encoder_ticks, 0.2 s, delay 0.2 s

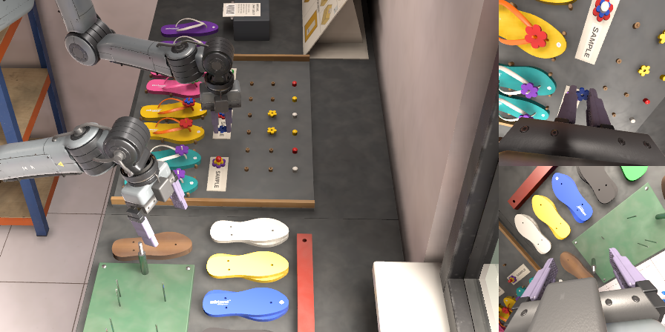R joints 18 -6 -16 97 0 -101 17, 545 -89 1005, 23 8 -97, 1 -100 -8, 94. L joints -1 6 2 103 26 -103 -81, 418 322 894, 1 0 -100, 81 59 0, 21. Torso joints 548. Base. Camera 1195 -847 2080, -37 62 -69, 87 50 -1
2251,1984,1863,3150,2052,896,2240,94,2039,2114,2069,3221,2340,871,1129,21,548,0,0,2048

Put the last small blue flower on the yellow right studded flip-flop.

2251,1984,1862,3150,2052,897,2241,94,1890,2112,2089,3360,2367,872,1166,16,548,0,0,2048
